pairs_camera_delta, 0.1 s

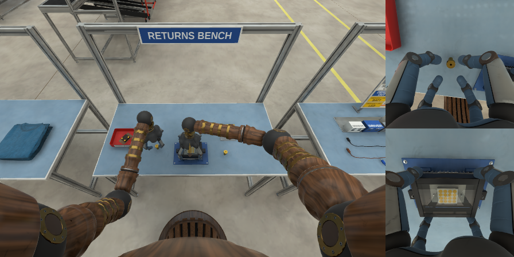R -18 138 1062, 0 56 83, -72 -57 39, 156, tips 0 -91 180, 84 -3 179, -3 85 180, -83 2 180. L -257 96 1071, -1 53 85, 57 -69 44, 60, tips 0 40 179, 40 0 179, 0 -40 179, -40 0 179. Base. Camera 1024, 0 -56 -83

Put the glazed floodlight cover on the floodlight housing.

R: position x=+0 y=+1 z=+1 grip=-15 thumb thumb_x=+0 thumb_y=+9 thumb_z=+1 index index_x=-17 index_y=+12 index_z=+0 middle middle_x=+13 middle_y=-14 middle_z=+0 ring ring_x=+13 ring_y=-12 ring_z=+0 | L: position x=+3 y=+7 z=+5 rotation rx=-1.9 ry=+0.6 rz=-0.5 grip=+1 thumb thumb_x=+0 thumb_y=+0 thumb_z=+0 index index_x=+0 index_y=+0 index_z=+0 middle middle_x=+0 middle_y=+0 middle_z=+0 ring ring_x=+0 ring_y=+0 ring_z=+0 | base forward=+0 left=+0 turn_left=+0.0
